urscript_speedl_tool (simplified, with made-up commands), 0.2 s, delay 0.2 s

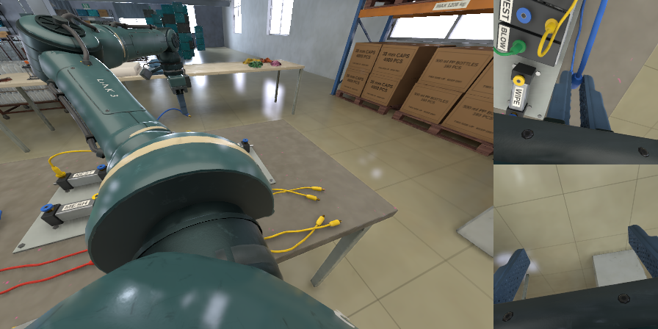R 461 152 -406, 31 94 13, -38 0 92, 110. L -237 231 612, 2 100 1, -44 0 90, 11. Base. Head 68 39. Camera 418, 0 63 78, 100 0 0

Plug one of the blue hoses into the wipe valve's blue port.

right: speedl(in_tool([0.000, 0.000, 0.000, 0.00, 0.00, 0.00]), a=5)
right: rq_move(0)
left: speedl(in_tool([0.074, -0.053, 0.031, 0.00, 0.70, 0.00]), a=5)
left: rq_move(255)
set_base([0.000, 0.000, 0.00])
set_head([0.00, 0.00])
